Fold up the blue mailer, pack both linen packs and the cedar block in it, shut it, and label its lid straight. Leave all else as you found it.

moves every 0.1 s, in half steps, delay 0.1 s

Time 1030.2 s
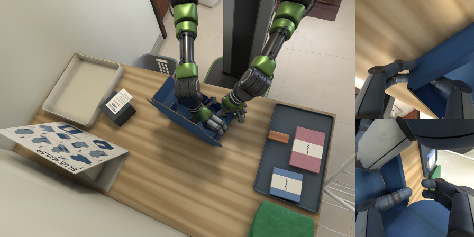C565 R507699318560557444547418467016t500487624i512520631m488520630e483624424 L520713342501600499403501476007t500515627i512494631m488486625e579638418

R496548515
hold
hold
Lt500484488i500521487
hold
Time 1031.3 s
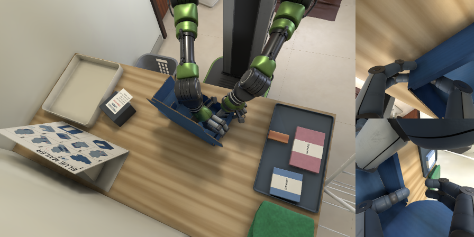C565 R507698317560557444547418466032t500480625i512529631m488529631e484624424 L520713342501600500403501476008t500516628i512495630m488487625e579638418

R486474522 L499494503
R473446526499500503500t500501499 Lt500482488i500520487m500503500
R455444555503502510500t500512496 L503494505t500488494i500519488m500500501
R438454574505504515500t500513496 L503496516498494501500t500490495
R424464587507506519500t500509497 L501498526498490501500i500519487
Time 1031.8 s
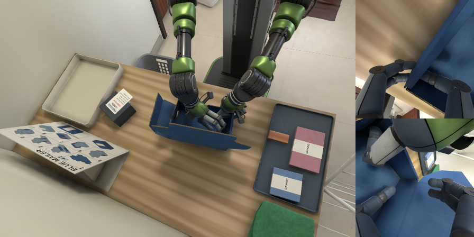C565 R503692321559559445548420464059t500456633i512533632m488532632e483628431 L519712342500600500403500476004t500512626i512495633m488487626e580638419

R413474592509506523500t500505499 L500500533498486501500t500491495i500518488m500499500
R410478594511506523500 L501500535500484500500
R408480595511506523500 L502500537501482502500m500498501
R410480594511506523500 L502500537501482502500t500495498i500515490m500496502
R410484590507502519500 L503500539501482502500t500496498i500514490m500495502
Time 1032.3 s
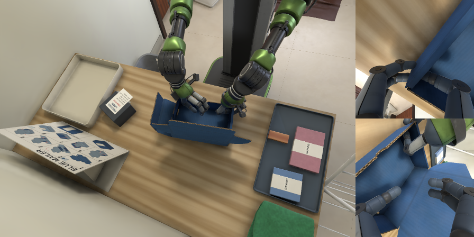C565 R487687339548570447557429458050t500466631i512533632m488532632e481634447 L520712347500600500405500468005t500512626i512495633m488486626e583638424

R413488582502498514500 L502500537498484501500
R412492575498494510500 L500506529500488500500
R413494573495492509500 L499512516
R412494571495492507500 L499516507
R414494570495492507500 L501516502
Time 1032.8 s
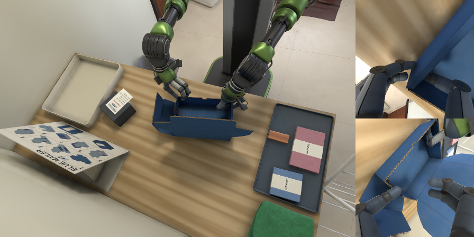C565 R467684356541575449565436458050t500466631i512533632m488532632e481637461 L520713353500600500409500458008t500513627i512495633m488481628e586638429

R414494570496492506500 L502516504t500493496i500515490m500502499
R414494570496492506500 Lt500491496i500517490m500503499
R413496568496492506500 Lt500489495i500518489m500505498
R416496565496492506500 Lt500488494i500520487m500505498
R439498549 Lt500486492i500521486m500505498
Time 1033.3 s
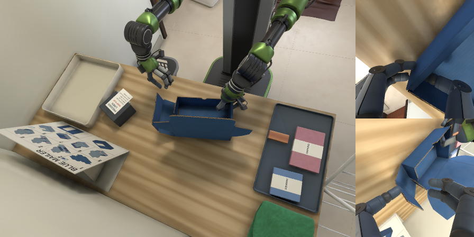C565 R450683370541575448569438464050t500466631i512533632m488532632e481638468 L520713353500600499409500458006t500513626i512495632m488485627e586638429

Lt500486491i500522484m500504498
hold
R497498504
hold
hold
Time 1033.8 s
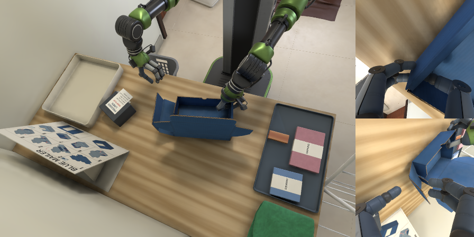C565 R444683374541575449571438466050t500466631i512533632m488532632e481638468 L520713353500600499409500458004t500512625i512494631m488487626e586638429

L502506504502502499500
L501500502502504495500
L499496503502508490500
L499496503500514487500
L501496502499520485500
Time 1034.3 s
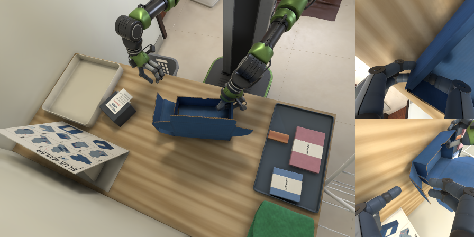C565 R444683374541576449571438466050t500466631i512533632m488532632e481638468 L520713353502600500409502460004t500512626i512495632m488487626e585638428

L501496502498524486500t500490495i500521486m500500499
L502496499499528489500t500491496i500520486m500499500
L502498499498530492500t500488494i500522484m500501499
L502498499500530496500t500491496i500519487m500499501
L504500498499528498500t500492497
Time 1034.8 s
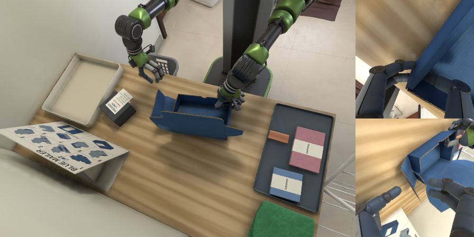C565 R444682374541576449571438466050t500466631i512533632m488532632e481638469 L520713353511599498404510474004t500512626i512495633m488487626e583638425

L502500499500524500500t500492496i500519486
L503502501501520502500t500492497i500518487m500499501
L503508501t500495498i500516488m500497501
L503514501t500493497i500517487m500499501
Lt500490495i500519485m500501499
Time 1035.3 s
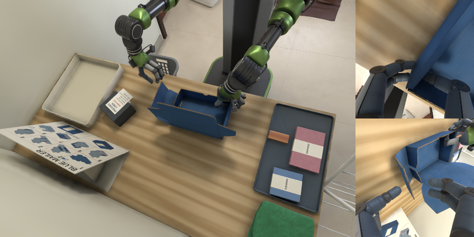C565 R444682374541576449571438466050t500466631i512533632m488532632e481638469 L520713353512599496401511489005t500512627i512495633m488485627e583638424

Lt500489494i500520485m500504498
Lt500487493i500522484m500505498
L504512503t500486492i500524482m500505498
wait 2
R478514500494498496500
R453528500488498493500
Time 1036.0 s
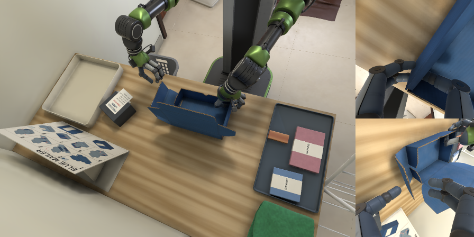C565 R444683374541575449571438466050t500466631i512533632m488532632e481638468 L520713353511599495401511491004t500512626i512494632m488487626e583638424

R434544501484496490500
R432550501483498488500
R449560500484500490500
R469566499487502491500
R492570497489504492500
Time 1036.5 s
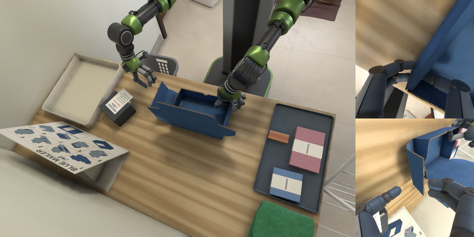C565 R434690374547568443567431473050t500466631i512533632m488532632e477638465 L520713353511599495401511491004t500512626i512494632m488487626e583638424

R507568497491504491500
R531550490493502490500
R550528483494500487500
R564510476496498487500
R572502474498498486500
